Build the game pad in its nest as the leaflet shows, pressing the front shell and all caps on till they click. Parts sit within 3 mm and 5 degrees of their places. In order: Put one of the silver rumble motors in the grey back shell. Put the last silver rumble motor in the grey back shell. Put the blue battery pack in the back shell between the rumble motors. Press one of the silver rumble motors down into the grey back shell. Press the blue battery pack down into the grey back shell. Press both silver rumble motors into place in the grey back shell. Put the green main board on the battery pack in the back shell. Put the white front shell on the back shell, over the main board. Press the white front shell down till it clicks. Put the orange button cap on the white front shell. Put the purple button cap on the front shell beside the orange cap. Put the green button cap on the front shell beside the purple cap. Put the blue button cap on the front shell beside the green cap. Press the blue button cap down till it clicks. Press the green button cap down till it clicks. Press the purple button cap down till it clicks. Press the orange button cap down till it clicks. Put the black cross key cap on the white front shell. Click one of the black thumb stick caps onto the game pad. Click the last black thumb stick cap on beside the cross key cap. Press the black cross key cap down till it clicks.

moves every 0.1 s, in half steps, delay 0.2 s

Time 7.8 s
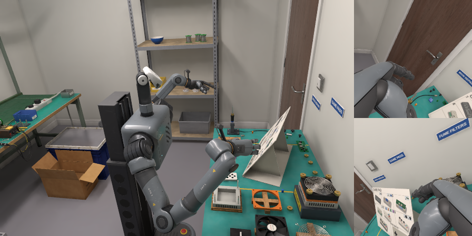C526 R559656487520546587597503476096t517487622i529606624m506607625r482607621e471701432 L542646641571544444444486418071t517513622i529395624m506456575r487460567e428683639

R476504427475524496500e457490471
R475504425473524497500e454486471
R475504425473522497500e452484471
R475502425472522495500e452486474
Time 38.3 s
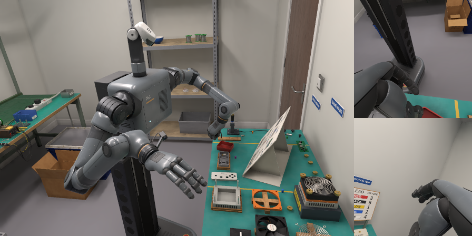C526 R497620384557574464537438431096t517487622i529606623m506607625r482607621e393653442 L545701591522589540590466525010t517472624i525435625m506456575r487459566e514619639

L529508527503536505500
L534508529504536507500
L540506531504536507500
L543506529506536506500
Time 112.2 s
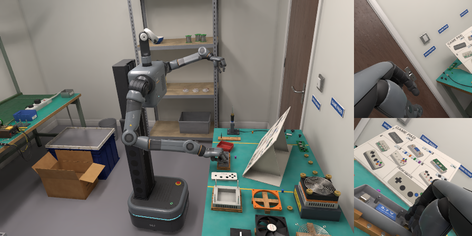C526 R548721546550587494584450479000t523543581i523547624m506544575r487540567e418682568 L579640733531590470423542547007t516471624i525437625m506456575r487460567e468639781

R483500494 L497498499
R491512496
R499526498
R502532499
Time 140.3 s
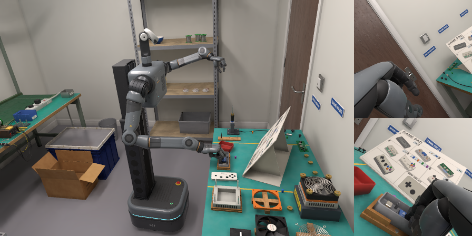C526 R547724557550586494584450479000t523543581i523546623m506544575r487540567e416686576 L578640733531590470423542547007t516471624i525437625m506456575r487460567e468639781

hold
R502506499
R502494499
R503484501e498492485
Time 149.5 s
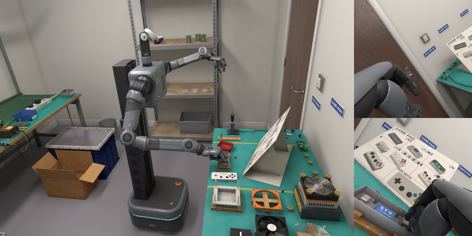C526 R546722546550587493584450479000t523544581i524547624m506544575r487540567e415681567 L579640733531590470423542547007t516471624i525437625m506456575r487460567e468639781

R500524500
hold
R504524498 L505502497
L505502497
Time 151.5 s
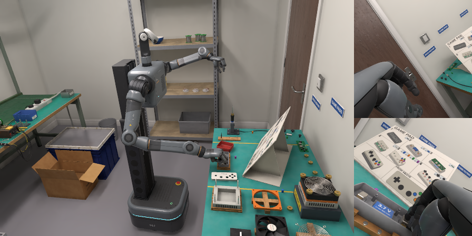C526 R547723544551586494583449479000t523544581i524549624m506544575r487540567e418682568 L578640733531590470423542547007t516471624i525437625m506456575r487460567e468639781

R507492501 L504500498
R508492502i500499499
R504500503i500498499
R498510501i500499500 L500500500
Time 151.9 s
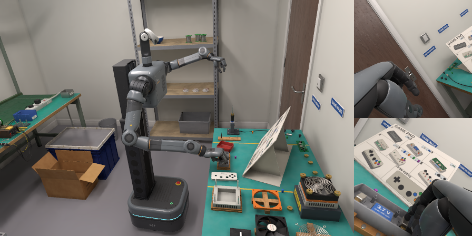C526 R549722544550587494584450479000t523544581i524548624m506544575r487540567e418682566 L579640733531590470423542547007t516471624i525437625m506456575r487460567e468639781

R496512500i500501500
R494510501
R491512500
R491512500i500499500
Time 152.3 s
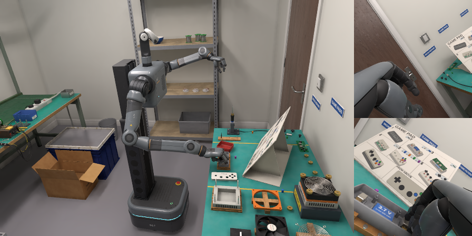C526 R548722545550586494584450479000t523544581i524548624m506544575r487540567e418682567 L579640733531590470423542547007t516471624i525437625m506456575r487460567e468639781

Ri500498499
R496510500i500496499
hold
hold
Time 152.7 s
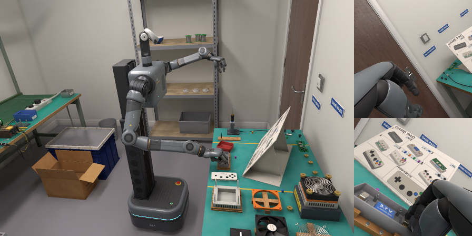C526 R547723545550586494584449479000t523544581i524550625m506544575r487540567e417682568 L579640733531590470423542547007t516471624i525437625m506456575r487460567e468639781

R497498499i500494498e496492489
R497488499
R503486501i499493497
R506490503i500498499
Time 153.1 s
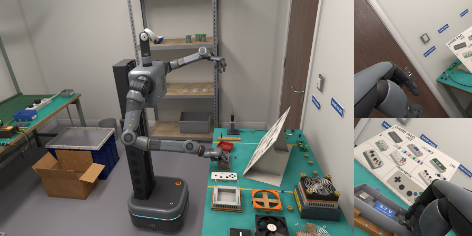C526 R547721545550587494584450479000t523544581i523547624m506544575r487540567e417681566 L579640733531590470423542547007t516471624i525437625m506456575r487460567e468639781

R507500505i500501500 L498500501
R504512503
R500526500
R499532498
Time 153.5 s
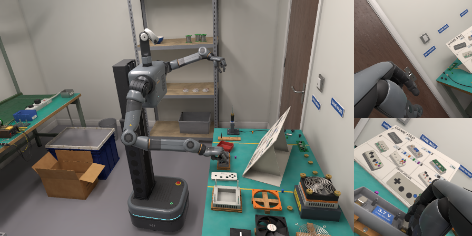C526 R548722545550586494584450479000t523544581i523547623m506544575r487540567e418681566 L579640733531590470423542547007t516471624i525437625m506456575r487460567e468639781

R497532499i500503502
Ri500503501
R504530498i500501500
Ri500497499
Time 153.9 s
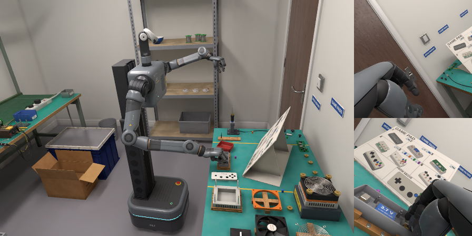C526 R547723546551586493583448480000t523544580i524549625m506544575r487540567e418682568 L578640734531590470423543547007t516471624i525437625m506456575r487460567e468639781

R504524498i500499500 L506502499
R504508498
R502490499i500498499
R494486494i500497499
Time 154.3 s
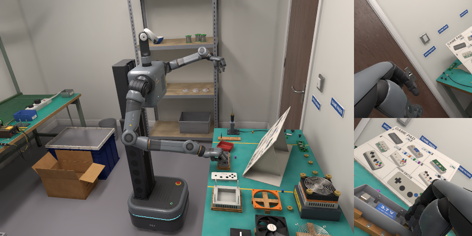C526 R548722546550586493584450479000t523544581i524548624m506544575r487540567e418682567 L578640734531590470423542547007t516471624i525437625m506456575r487460567e468639781

R484488493 L501500497
R483500494 L499498498
R492512498i500501500
R499526498i500499500
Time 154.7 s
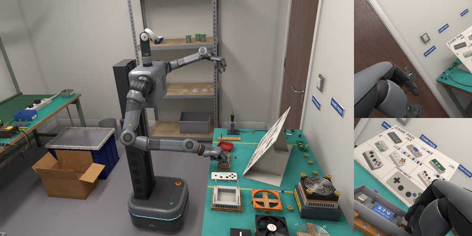C526 R546721545550587494584450479000t523544581i523547624m506544575r487540567e415680565 L578640733531590470423542547007t516471624i525437625m506456575r487460567e468639781

R502532499 L502502499
R500528500
hold
hold
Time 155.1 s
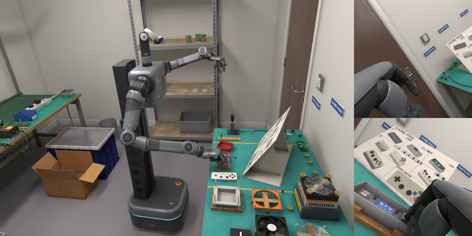C526 R545723545551586493583449480000t523544581i524549625m506544575r487540567e416682568 L578640734531590470423542547007t516471624i525437625m506456575r487460567e468639781

L507502496
R504524498i500496499
R502506499
R504488498i500496498
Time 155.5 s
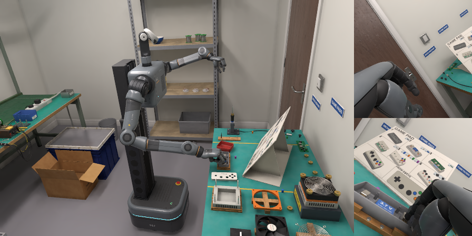C526 R545723545551586494583449479000t523544580i524549625m506544575r487540567e416682568 L578640734531590470423542547007t516471624i525437625m506456575r487460567e468639781

R511482496
R516486496
R508500498i500501500 L497498499
R502512499
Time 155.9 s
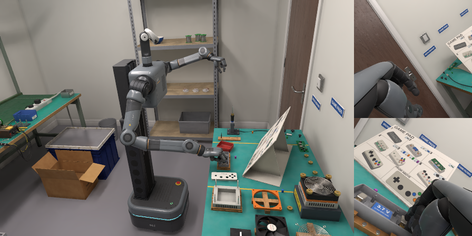C526 R547721544550587494584450479000t523543581i523546623m506544575r487540567e417680565 L579640733531590470423542547007t516471624i525437625m506456575r487460567e468639781

R500526500
R502534499
R500532500i500502501
Ri500502501
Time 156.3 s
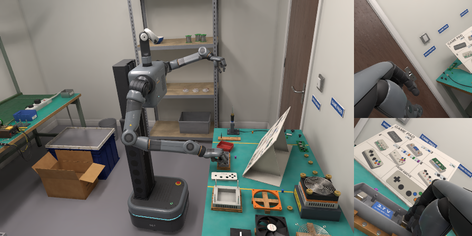C526 R548722544551586494583449479000t523543581i523547624m506544575r487540567e418682567 L578640733531590470423542547007t516471624i525437625m506456575r487460567e468639781

L507504496
Ri500498499
R504528498 L508502498
R504510500i500497499
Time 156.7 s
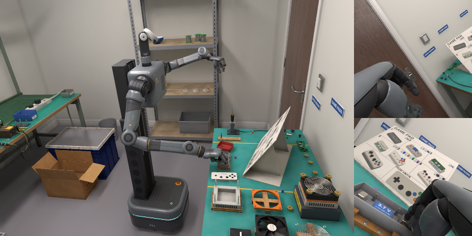C526 R547722544552585494583448479000t523544581i524549625m506544575r487540567e418682567 L578640733531590470423542547007t516471624i525437625m506456575r487460567e468639781

R503492501
R497486506i500496499
R488488511
R486498508i500499500 L496498500
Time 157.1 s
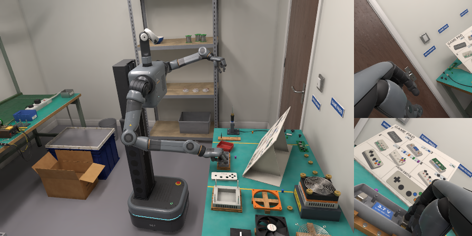C526 R547721545550587494584450479000t523544580i523547624m506544575r487540567e417681566 L579640733531590470423542547007t516471624i525437625m506456575r487460567e468639781

R493510504
R500528500
R502536499 L504502498
R499530498
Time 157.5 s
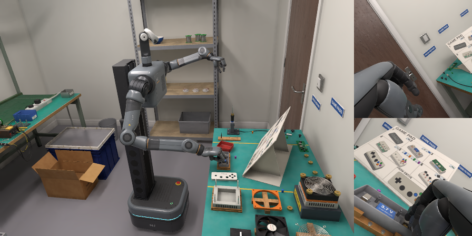C526 R546723546550586494584450479000t523544581i523547624m506544575r487540567e416682568 L578640733531590470423542547007t516471624i525437625m506456575r487460567e468639781

R499530498
Ri500499500
R504528498i500498499 L507502496
R504526498i500498499
